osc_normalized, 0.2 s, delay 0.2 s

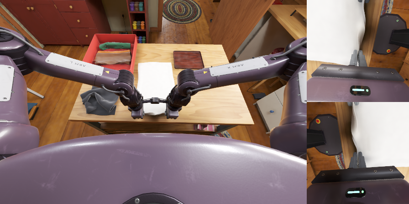R 332 -78 18, 6 14 -99, 100 0 6, 4. L 333 63 16, 6 -14 -99, -100 -1 -6, 5. Base. Head 0 63. Camera 97 0 604, 46 0 -89, 0 -100 0

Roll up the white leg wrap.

[0.006, 0.000, 0.010, 0.002, 0.037, 0.002, 0.93, 0.005, 0.000, 0.012, -0.003, 0.037, -0.001, 0.92, 0.000, 0.000, 0.000, 0.000, 0.000]
